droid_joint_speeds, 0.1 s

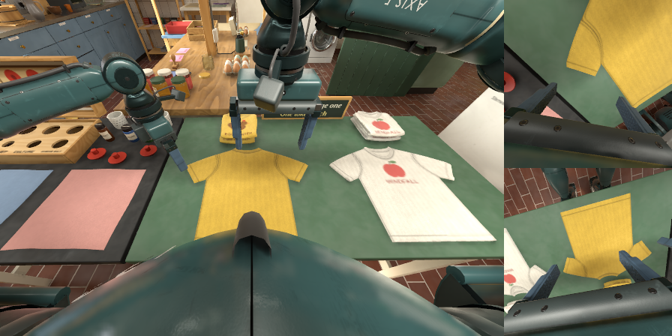R joints 108 23 -82 109 -69 98 -91, 351 -36 242, 0 0 -100, 0 100 0, 110. L joints 88 54 -84 108 95 -92 4, 435 217 122, -3 -10 -99, -77 -63 8, 110. Torso joints 352. Base. Head 0 50. Camera 106 0 455, 64 0 -77, 0 -100 0

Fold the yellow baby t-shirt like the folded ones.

[-0.01, 0.00, -0.01, 0.01, -0.01, -0.01, 0.00, 0.00, 0.20, -0.17, -0.26, -0.02, -0.12, -0.02, -0.08, 0.00, 0.006, 0.000, 0.000, 0.00, 0.00, 0.00]
